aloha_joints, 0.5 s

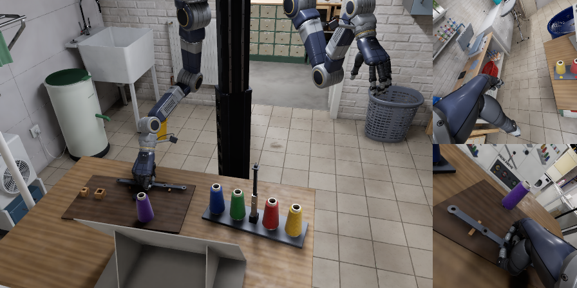R joints -27 -15 69 77 35 -38 -32, 318 -475 887, 1 -1 -100, 90 -43 2, 10, tips 18 29 107, 18 64 108, 6 43 67, -10 40 60, -21 40 54. L joints 13 46 -7 107 10 -115 1, 514 233 1295, 0 0 -100, -100 0 0, 96, tips 15 12 123, 21 -106 124, 4 -106 125, -13 -107 122, -28 -104 102. Torso joints 832. Base. Camera 1337 -452 1756, -80 19 -57, 26 96 -4
[0.221, 0.799, -0.125, 1.868, 0.168, -2.010, 0.019, 1.00, 0.015, 0.012, 0.123, 0.021, -0.106, 0.124, 0.004, -0.106, 0.125, -0.013, -0.107, 0.122, -0.028, -0.104, 0.102, -0.473, -0.259, 1.208, 1.351, 0.607, -0.665, -0.565, 0.10, 0.018, 0.029, 0.107, 0.018, 0.064, 0.108, 0.006, 0.043, 0.067, -0.010, 0.040, 0.060, -0.021, 0.040, 0.054, 0.832, 0.000, 0.000, 0.000]

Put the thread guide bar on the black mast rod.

[0.221, 0.799, -0.124, 1.868, 0.169, -2.010, 0.019, 1.00, 0.015, 0.012, 0.123, 0.021, -0.106, 0.124, 0.004, -0.106, 0.125, -0.013, -0.107, 0.122, -0.028, -0.104, 0.102, -0.428, -0.275, 1.161, 1.446, 0.566, -0.729, -0.497, 0.00, 0.018, 0.032, 0.104, 0.019, 0.058, 0.105, 0.007, 0.044, 0.063, -0.010, 0.042, 0.056, -0.021, 0.041, 0.052, 0.832, 0.000, 0.000, 0.000]
